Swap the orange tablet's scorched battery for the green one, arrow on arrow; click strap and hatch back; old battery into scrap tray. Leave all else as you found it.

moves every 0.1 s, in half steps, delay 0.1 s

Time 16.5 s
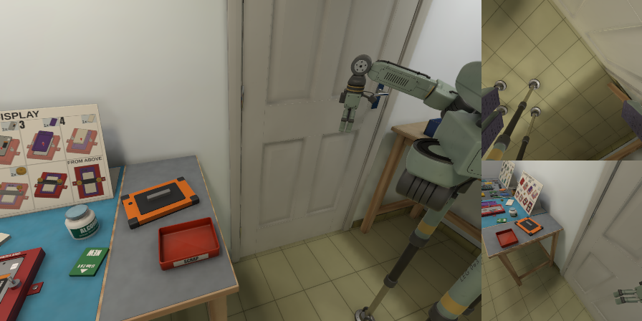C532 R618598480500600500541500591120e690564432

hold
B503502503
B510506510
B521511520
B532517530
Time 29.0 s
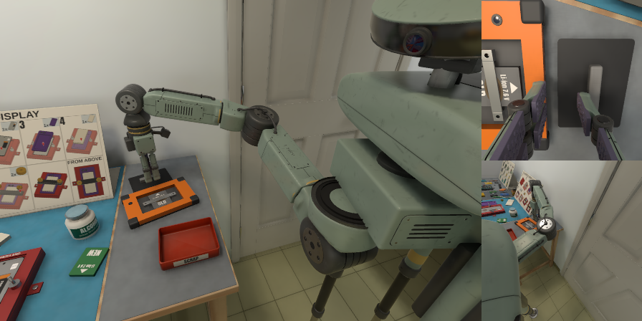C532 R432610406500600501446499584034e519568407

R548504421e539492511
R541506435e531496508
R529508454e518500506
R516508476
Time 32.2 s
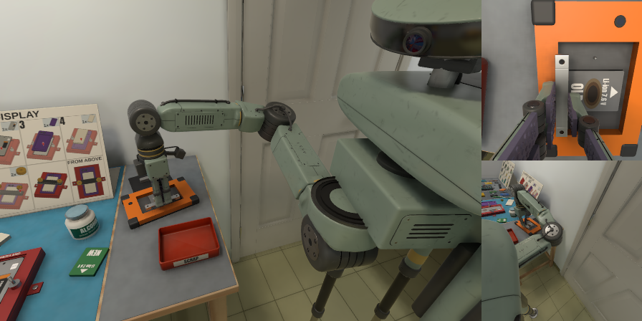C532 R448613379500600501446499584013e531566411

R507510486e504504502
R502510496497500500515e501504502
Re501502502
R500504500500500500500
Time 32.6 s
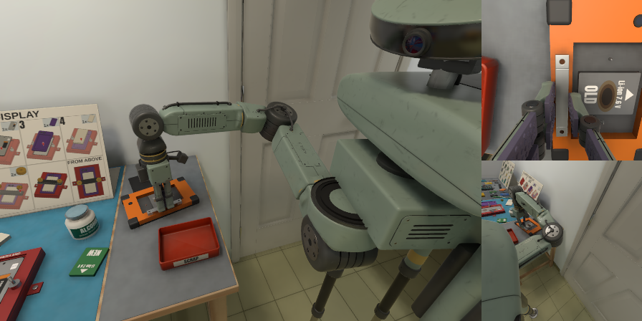C532 R450614377500600500446500584017e532566411

R500502500
hold
hold
R498486501500494500500
R498476504500484500500
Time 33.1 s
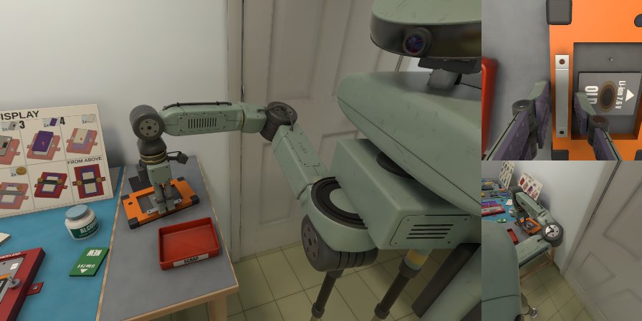C532 R450615377500600500446500584028e532566411

R495476510500464500500
R489484515500444500540
R487492519500430500500e487520503
R487498519500426500500e489516502
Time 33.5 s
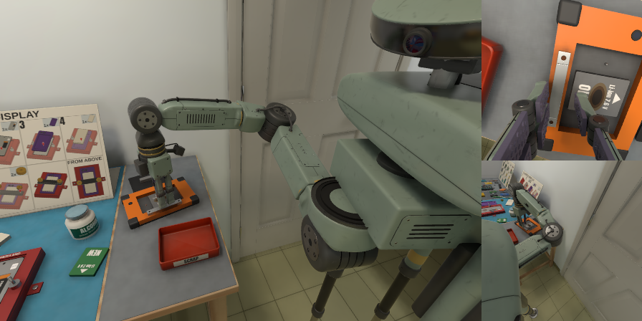C532 R449610379500600500427500569028e531568411

R487500519500424500500e496498498
R487500519500424500500e499488496
R489498520500424500500e496500498
R487500519500424500500e490512501
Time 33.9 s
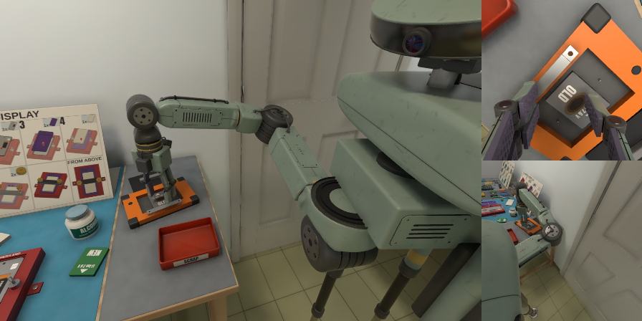C532 R446610383500600500402500521056e530568411

R487502519500426500500e491514502
R487502519501426502500e496496498
R490506516501438502500e500492497
R492510512500450500500e499498498
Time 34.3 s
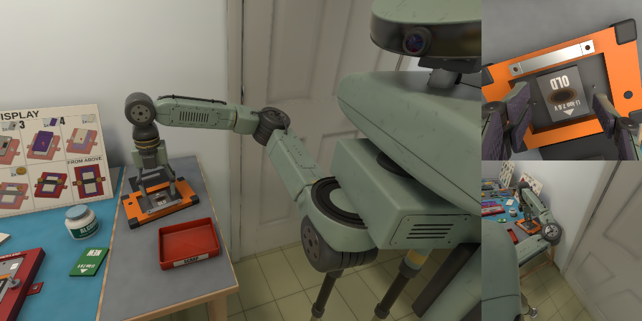C532 R444610386500600500404500473068e528570411

R495508510500470500500e498506501
hold
hold
hold
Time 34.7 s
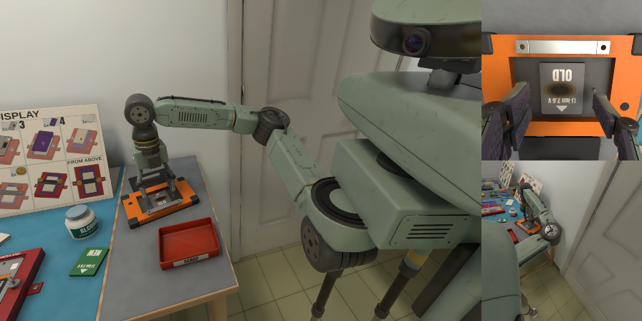C532 R442611389500600500416500446068e528570411

R500516497500500500493
R500530497
R500532500
R501522502
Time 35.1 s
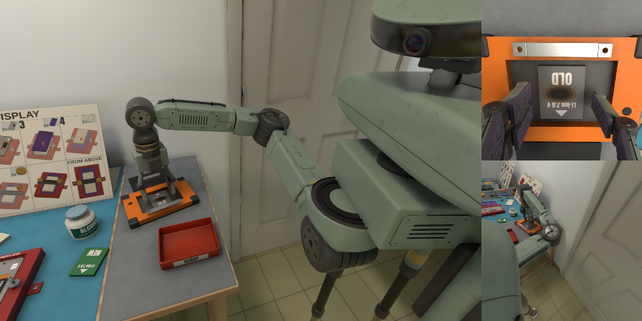C532 R442613388500600500416500446066e528572412

R502514499
R500510500500500500483
R500508500
hold
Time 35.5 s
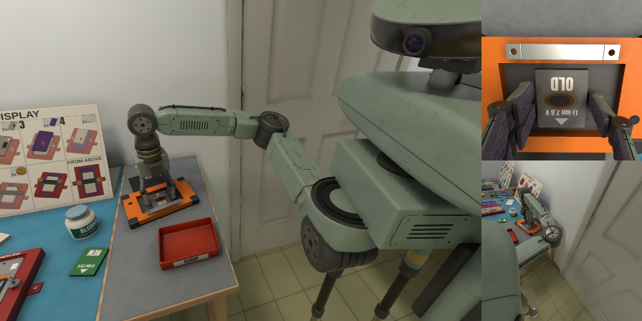C532 R442618388500600500416500446058e528574412

hold
R500500500
R500494500
R500486500
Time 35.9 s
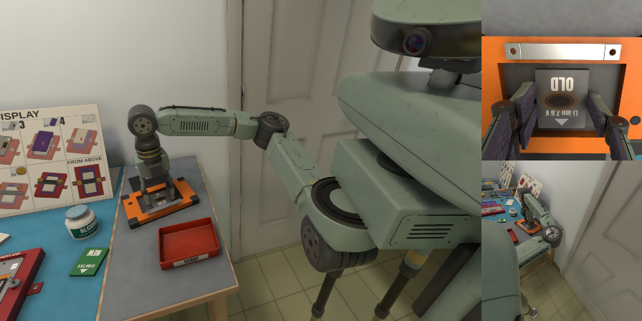C532 R442618388500600500416500446055e528574412

R500474500e499482496
R500464500e500478494
R500468500e498482494
R500482500
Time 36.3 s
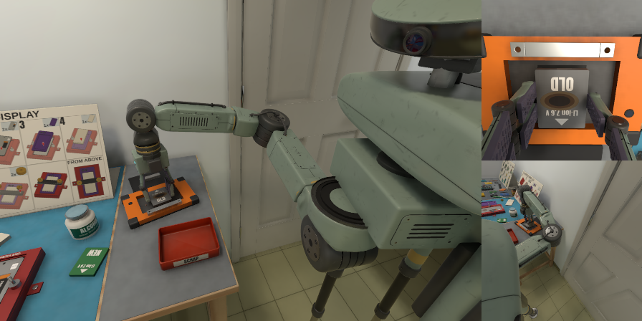C532 R442615388500600500416500446055e528571412

hold
hold
hold
R509488486500504500500
R520478472500506500500
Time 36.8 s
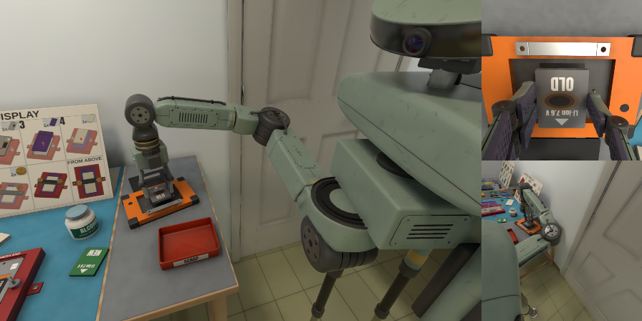C532 R442611388500600500416500446055e528570411

R538476449500510500500e521480500
R553484430500514500500e527478500
R559492419500514500500e527480500
R561496418499516498500e523482499
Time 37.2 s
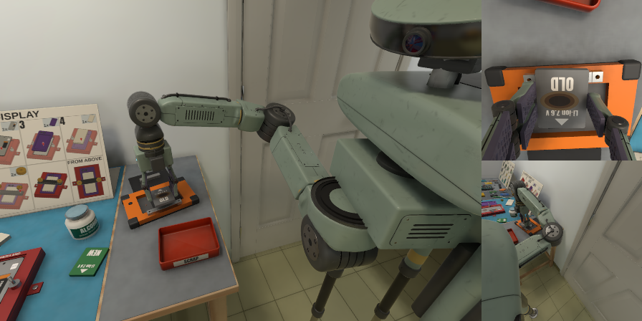C532 R450607379499600501412500452055e532567411

R561500418499516498500e519482497
R560500416499516498500e517480496
R558502418499514498500e512480495
R553504427499514498500e508480493
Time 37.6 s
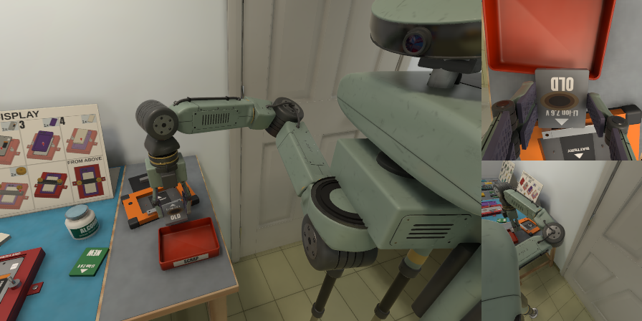C532 R461607363499600501408500461055e536563411

R542510442497512500500e505488496
R531514460497508500500e503494497
R517510477499504498500
hold
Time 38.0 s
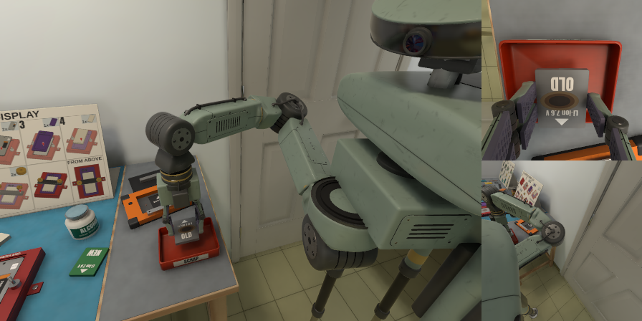C532 R472609349499600501405499470055e538559410

hold
hold
R499518498
R499536498500498500500
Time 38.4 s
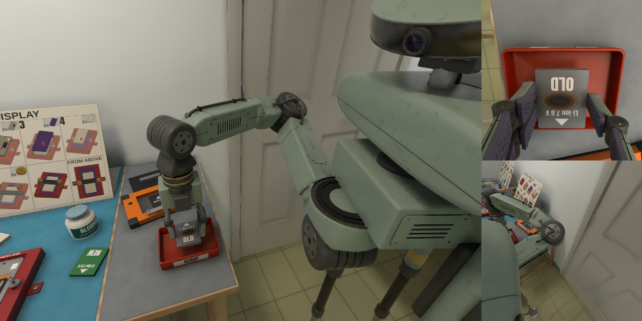C532 R472610348500600500404500471055e537559409

R499540498
R499532498e501508504
R500522500
R500514500500500500513
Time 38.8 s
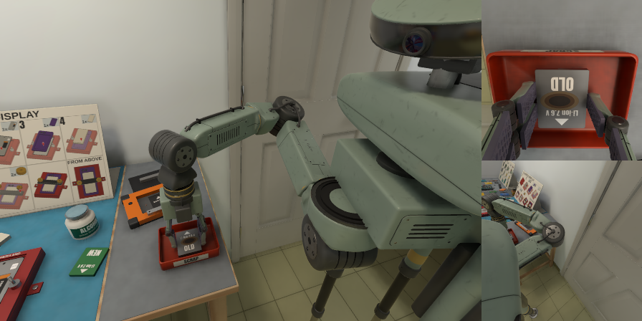C532 R472617347500600500405500470055e536562411

hold
hold
hold
hold
